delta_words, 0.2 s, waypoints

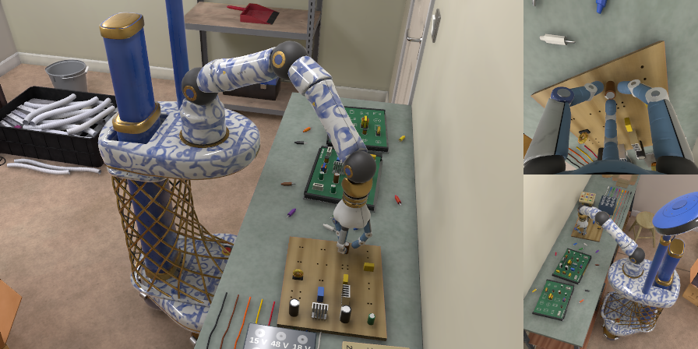R 229 896 873, 0 100 0, 49 0 -87, 25, tips 0 -21 146, 18 10 146, -18 11 146. Base. Camera 940, 0 61 79, 100 0 0

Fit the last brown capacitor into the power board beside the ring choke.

R down 1 close 1t500501500i500500500m501499500 B500500500
